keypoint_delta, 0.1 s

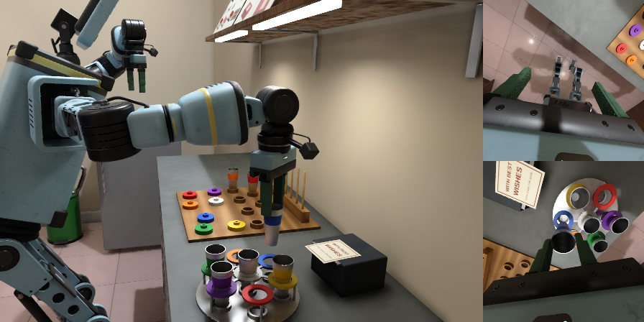R 68 281 705, 0 100 0, -54 0 -84, 40. L -391 92 1392, 0 100 0, 57 0 -82, 110. Base. Camera 456, 0 26 97, 100 -1 0

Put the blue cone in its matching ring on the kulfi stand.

R500535500479500468522500533 L500500500 B500500500
